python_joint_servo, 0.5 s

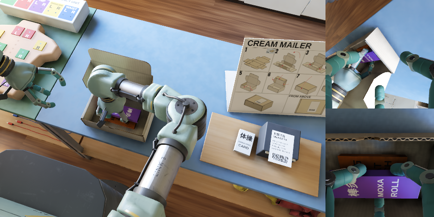R joints 76 14 -101 91 103 -92 48, 465 -13 48, -1 0 -100, 49 87 -1, 53, tips 0 -33 145, 27 12 145, -37 20 147. L joints 77 62 -91 117 115 -61 -31, 431 182 164, 6 -57 -82, 9 82 -56, 73, tips 0 45 147, 39 -22 147, -39 -22 147. Torso joints 346. Base. Camera 166 -278 921, 39 11 -92, 29 -96 1
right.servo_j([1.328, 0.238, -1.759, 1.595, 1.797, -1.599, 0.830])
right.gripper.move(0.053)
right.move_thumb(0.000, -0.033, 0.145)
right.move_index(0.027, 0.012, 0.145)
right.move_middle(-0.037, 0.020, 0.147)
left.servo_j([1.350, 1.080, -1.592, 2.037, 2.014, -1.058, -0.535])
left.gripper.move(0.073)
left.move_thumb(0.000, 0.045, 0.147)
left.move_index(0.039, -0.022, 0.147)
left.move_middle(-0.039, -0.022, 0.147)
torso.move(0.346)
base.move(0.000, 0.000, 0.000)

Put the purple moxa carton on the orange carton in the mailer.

right.servo_j([1.306, 0.236, -1.762, 1.582, 1.768, -1.584, 0.819])
right.gripper.move(0.038)
right.move_thumb(0.000, -0.027, 0.144)
right.move_index(0.017, 0.013, 0.143)
right.move_middle(-0.020, 0.009, 0.143)
left.servo_j([1.349, 1.081, -1.592, 2.037, 2.015, -1.058, -0.536])
left.gripper.move(0.074)
base.move(0.000, 0.000, -0.001)
